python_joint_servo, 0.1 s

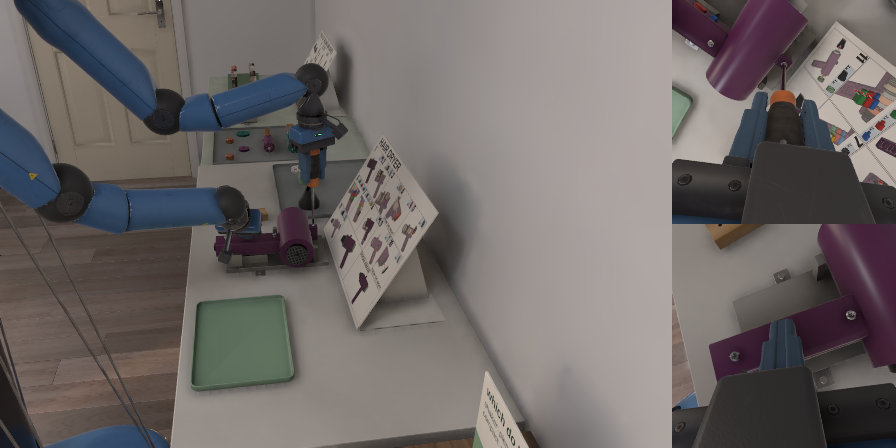R joints -41 27 48 44 -50 -70, 454 272 88, 1 72 -70, 100 -1 0, 0. L joints 14 32 74 0 -106 115, 604 344 208, 0 0 -100, 78 62 0, 30. Torso joints 843. Base. Camera 711 -944 802, -3 87 -49, 100 4 1
right.servo_j([-0.722, 0.476, 0.832, 0.770, -0.868, -1.217])
right.gripper.move(0.000)
left.servo_j([0.239, 0.563, 1.285, -0.004, -1.848, 2.002])
left.gripper.move(0.030)
torso.move(0.843)
base.move(0.000, 0.000, 0.000)

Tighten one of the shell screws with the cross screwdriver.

right.servo_j([-0.724, 0.484, 0.802, 0.770, -0.861, -1.224])
left.servo_j([0.239, 0.564, 1.263, -0.004, -1.828, 2.064])
left.gripper.move(0.000)
